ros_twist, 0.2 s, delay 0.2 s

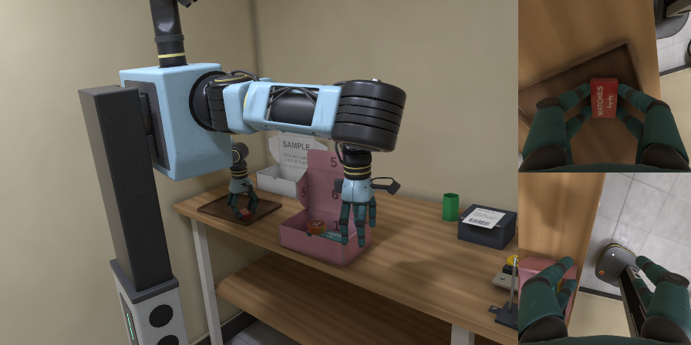R 332 -286 967, 0 -1 -100, -87 -50 0, 84, tips 19 -50 131, 19 50 131, -19 50 131, -19 -50 131. L 346 306 823, 0 0 -100, -99 13 0, 30, tips 19 23 131, 19 -24 131, -19 -24 131, -19 23 131. Base. Camera -290 -918 1410, 48 82 -31, 84 -53 -10

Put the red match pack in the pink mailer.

right_twist: {linear: {x: 0.000, y: 0.000, z: 0.000}, angular: {x: 0.00, y: 0.00, z: 0.00}}
right_gripper: {position: 0.084}
right_thumb: {thumb_x: 0.000, thumb_y: 0.000, thumb_z: 0.000}
right_index: {index_x: 0.000, index_y: 0.000, index_z: 0.000}
right_middle: {middle_x: 0.000, middle_y: 0.000, middle_z: 0.000}
right_ring: {ring_x: 0.000, ring_y: 0.000, ring_z: 0.000}
left_twist: {linear: {x: -0.010, y: -0.033, z: 0.125}, angular: {x: 0.00, y: -0.01, z: -0.48}}
left_gripper: {position: 0.016}
left_thumb: {thumb_x: 0.000, thumb_y: 0.000, thumb_z: 0.000}
left_index: {index_x: 0.000, index_y: 0.000, index_z: 0.000}
left_middle: {middle_x: 0.000, middle_y: 0.000, middle_z: 0.000}
left_ring: {ring_x: 0.000, ring_y: 0.000, ring_z: 0.000}
cmd_vel: {linear: {x: 0.000, y: 0.000}, angular: {z: 0.00}}
